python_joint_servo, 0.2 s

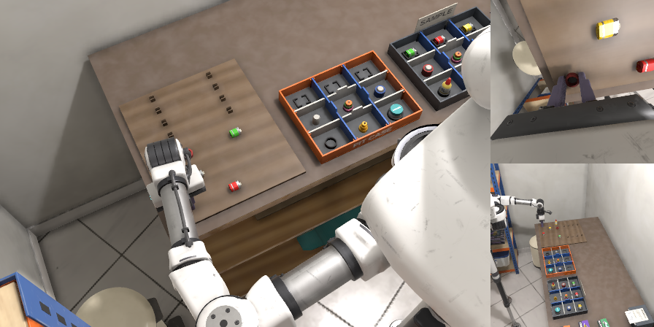R joints -88 85 100 111 -82 -82 -10, 626 241 22, 0 0 -100, -25 -97 0, 25. Torso joints 653. Base. Camera 122 418 1085, 41 -29 -87, -65 -76 -5
arm.servo_j([-1.535, 1.488, 1.745, 1.945, -1.430, -1.440, -0.174])
arm.gripper.move(0.025)
torso.move(0.653)
base.move(0.000, 0.000, 0.000)

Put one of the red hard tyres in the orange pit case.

arm.servo_j([-1.536, 1.511, 1.707, 1.970, -1.462, -1.469, -0.192])
arm.gripper.move(0.000)
